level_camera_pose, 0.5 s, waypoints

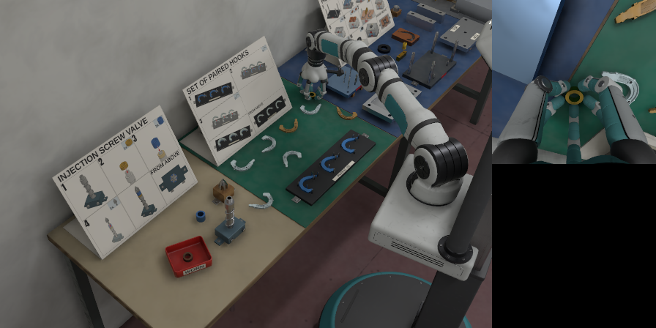R 266 1496 1833, 0 100 0, -91 0 -41, 32, tips 0 -24 147, 23 -8 147, 14 20 147, -14 19 147, -24 -8 146. Base. Camera 1512, 0 72 70, 100 0 0
R567874708500600500409500459032t500500500i500500500m500500500r500500500l500500500 B500500500

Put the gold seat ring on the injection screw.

R567874708500600500409500459010t500508497i490503496m494491496r508490495l510503496
